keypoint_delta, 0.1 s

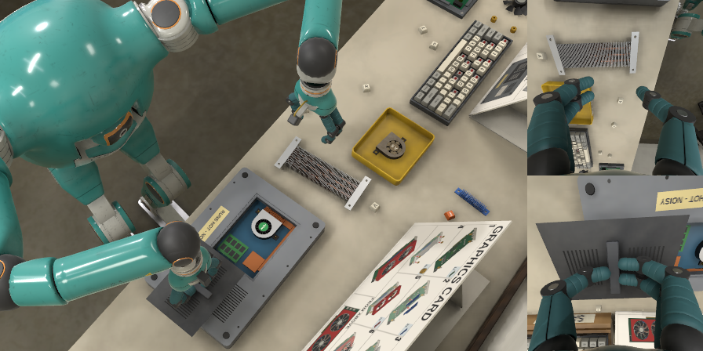R -171 1233 367, 0 100 -1, 62 0 78, 8, tips 0 -14 129, 12 11 130, -12 11 130. L 67 1188 702, 1 100 0, -78 1 63, 60, tips 0 39 145, 12 -37 147, -12 -38 147. Base. Camera 2123, -3 90 44, 100 3 0

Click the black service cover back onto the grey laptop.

R505501506506500507495500494t500518489i500483489m500482488 L500500500496500502503500497t500500500i500500500m500500500
